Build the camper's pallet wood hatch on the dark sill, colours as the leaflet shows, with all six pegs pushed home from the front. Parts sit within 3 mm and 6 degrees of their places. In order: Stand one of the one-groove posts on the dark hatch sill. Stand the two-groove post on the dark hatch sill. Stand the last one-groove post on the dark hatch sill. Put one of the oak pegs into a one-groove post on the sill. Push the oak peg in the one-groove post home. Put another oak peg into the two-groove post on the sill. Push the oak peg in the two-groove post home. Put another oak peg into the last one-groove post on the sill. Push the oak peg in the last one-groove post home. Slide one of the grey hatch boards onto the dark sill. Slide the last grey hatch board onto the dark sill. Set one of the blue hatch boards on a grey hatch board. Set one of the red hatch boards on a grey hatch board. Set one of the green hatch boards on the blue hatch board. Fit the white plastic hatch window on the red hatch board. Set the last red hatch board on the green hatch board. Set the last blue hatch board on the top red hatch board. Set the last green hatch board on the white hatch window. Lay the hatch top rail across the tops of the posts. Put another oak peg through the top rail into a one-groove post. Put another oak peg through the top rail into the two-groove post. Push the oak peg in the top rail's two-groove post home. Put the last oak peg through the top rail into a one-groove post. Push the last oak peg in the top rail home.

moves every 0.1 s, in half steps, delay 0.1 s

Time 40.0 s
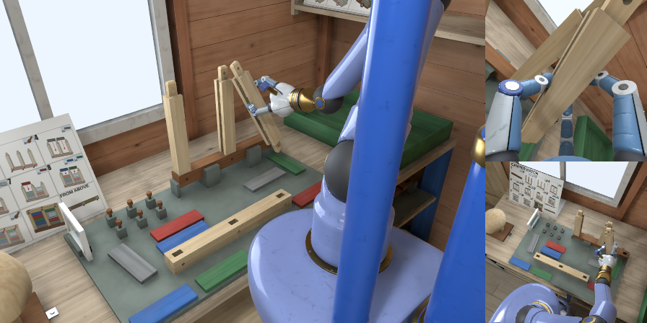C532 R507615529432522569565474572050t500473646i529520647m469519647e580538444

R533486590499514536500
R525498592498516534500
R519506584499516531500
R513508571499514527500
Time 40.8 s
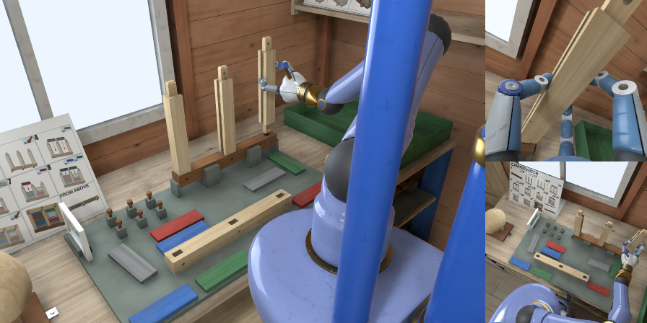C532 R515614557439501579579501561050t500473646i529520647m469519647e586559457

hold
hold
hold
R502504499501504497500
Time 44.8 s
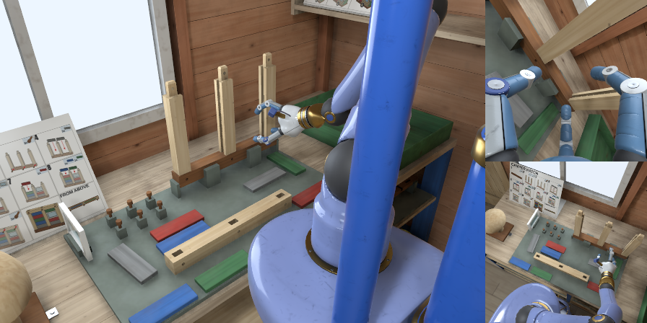C532 R507640517431548553537461584078t500453647i540524646m459524646e576540449

R465528435494480468500
R464528433493480466500
R466526432493480466500
R467526434494480468500
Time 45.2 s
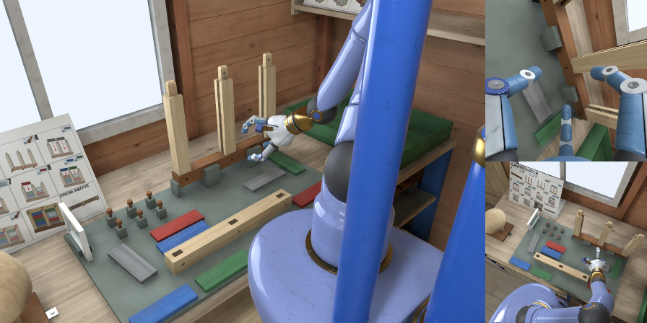C532 R500647501439568540512458590078t500453647i540524646m459524646e564533447

R471526437492480468500
R472524440492478468500
R475524441492478468500
R475522441492478468500
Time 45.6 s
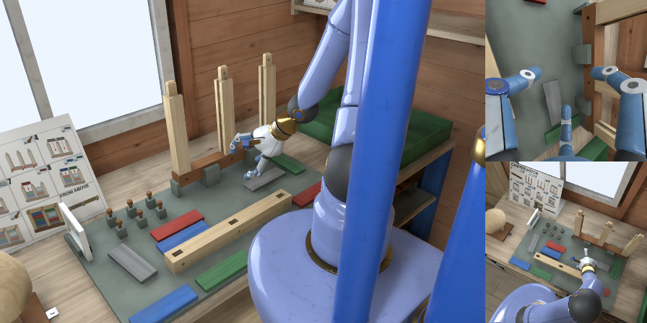C532 R495652490449581529492462592078t500453647i540524646m459524646e553529445

R475522441492478468500
R477522445491478471500
R479522446491476471500
R480520448491476471500
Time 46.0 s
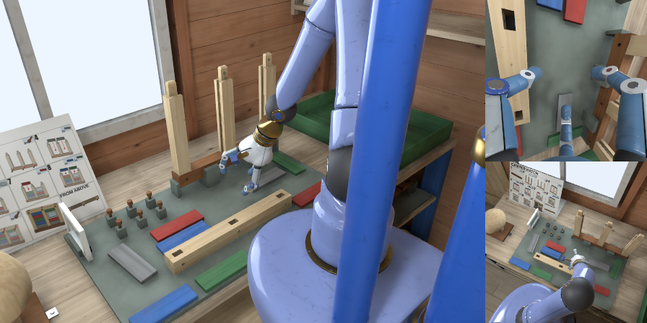C532 R490657476466593516466472590078t500453647i540524646m459524646e546528444

R479520446490476469500
R479522446490478469500
R482522447491478471500
R483520448491478471500
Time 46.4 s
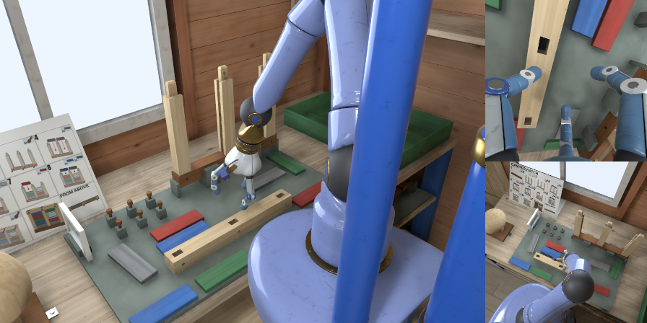C532 R487662465485599505448487584078t500453647i540524646m459524646e539531448

R483516453493478475500
R484514461494482478500
R490512469494488483500
R493508481497492488500
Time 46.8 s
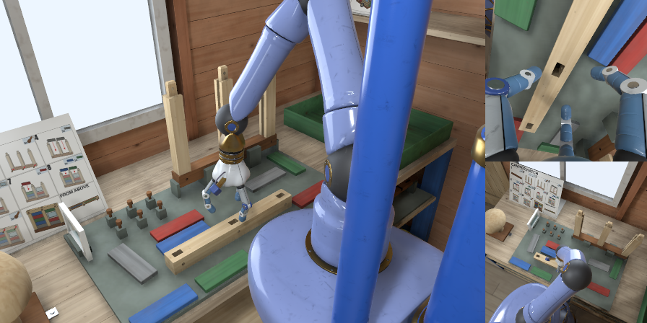C532 R485665457499600500437499578078t500453647i540524646m459524646e531534451

R496504491
R498500496499498498500
hold
hold
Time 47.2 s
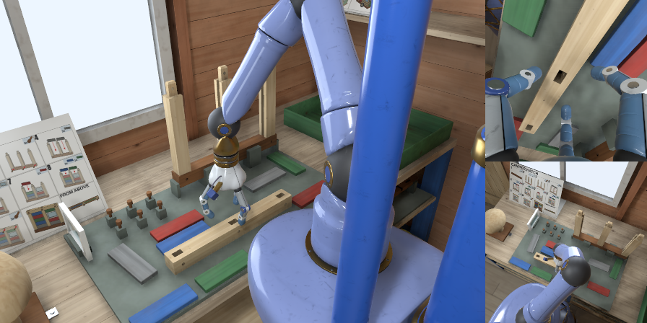C532 R484665456501600500436501577078t500453647i540524646m459524646e530535451

R503514501
R503528501
R503536501
R500536500
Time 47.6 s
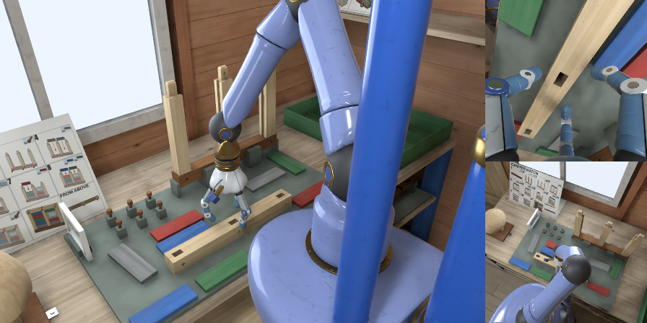C532 R485670456501600499436501577078t500453647i540524646m459524646e527538453

R500534500e481522516
R500528500e484518514
R502516499
hold
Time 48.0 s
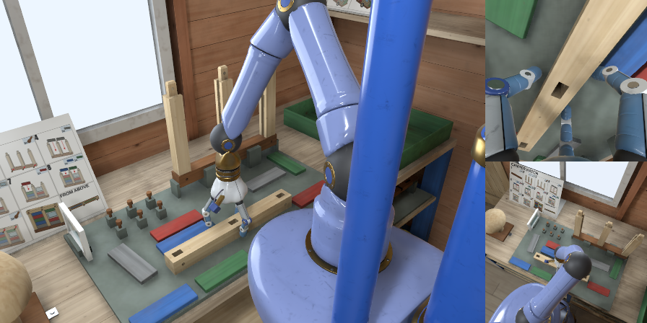C532 R485676456501600500436501577078t500453647i540524646m459524646e523542456

hold
hold
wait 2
Rt500516500i489494500m510494500
hold
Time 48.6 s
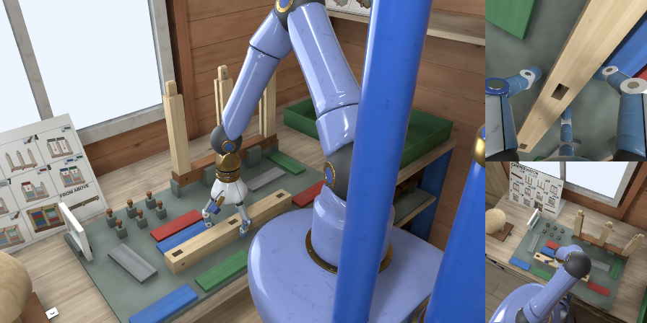C532 R485676456501600500436501577074t500455647i539523647m461523646e523541456

Rt500516500i490494500m510494500
Rt500510499
Rt500515498i496496500m506495500
Rt500518497i494494500m507493500
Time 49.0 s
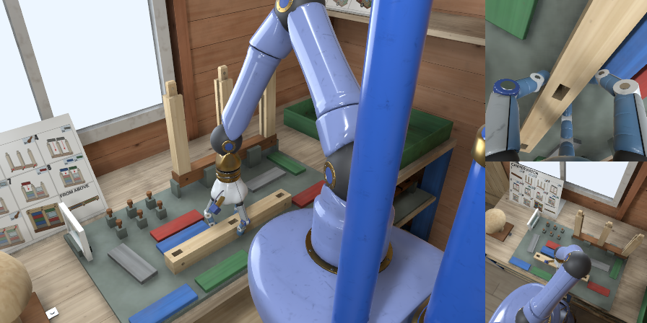C532 R485676456501600500436501577055t500467648i531520647m469520647e523541456

Rt500519495i493491499m509490499
Rt500522493i493487498m509487498
Rt500523491i493484496m508484496
Ri494483496m506483496
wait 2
